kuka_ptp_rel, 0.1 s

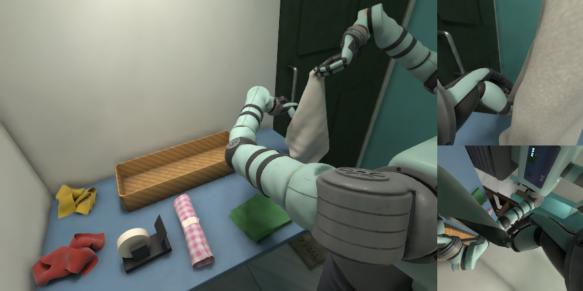R joints 75 57 -26 102 151 -88 -88, 483 -74 1152, 51 73 -46, -85 49 -17, 0, tips 14 40 102, 18 49 105, 3 43 104. L joints 79 20 -47 58 135 -79 12, 533 -100 947, -59 -40 -70, -47 88 -10, 28, tips 13 -19 104, 18 -59 105, 3 -59 105. Torso joints 198. Base. Camera -24 461 1370, 77 -30 -56, -41 -91 -8

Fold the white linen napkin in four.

L: PTP_REL {A1 -0.06, A2 -0.01, A3 -0.01, A4 0.04, A5 -0.05, A6 0.05, A7 -0.03}
L: GRIP(27.6)
